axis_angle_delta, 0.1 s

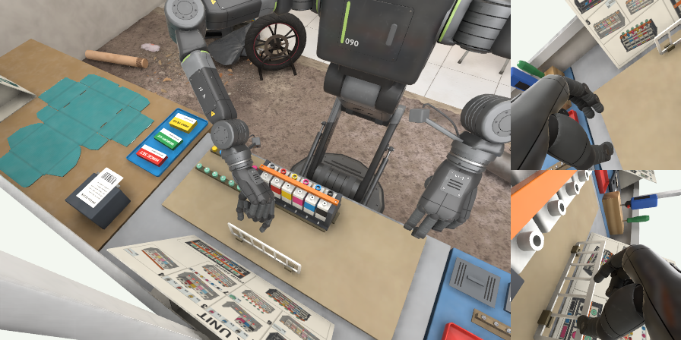R 567 -57 98, 64 7 -77, 1 100 10, 32, tips 15 14 124, 15 79 125, 6 43 75, -10 40 66, -21 39 60. L 421 260 203, 0 0 -100, -100 1 0, 40, tips 15 -19 124, 24 -74 125, 6 -74 125, -10 -41 66, -22 -39 59. Base. Camera 787 156 772, -44 -35 -83, -53 84 -8

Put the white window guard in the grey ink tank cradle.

right position: 1.0 -0.1 -2.5; rotation: 0.93 -0.34 -0.15 0.3; thumb: 0.0 0.0 0.0; index: 0.0 0.0 0.0; middle: 0.0 0.0 0.0; ring: 0.0 0.0 0.0; little: 0.1 0.0 0.0
left position: 0.0 0.0 -0.1; rotation: 0.96 0.25 0.14 0.2; gripper: 4.0; thumb: 0.0 0.0 0.0; index: 0.0 0.0 0.0; middle: 0.0 0.0 0.0; ring: 0.0 0.0 -0.1; little: 0.0 0.0 0.0
base: 0.0 0.0 0.0
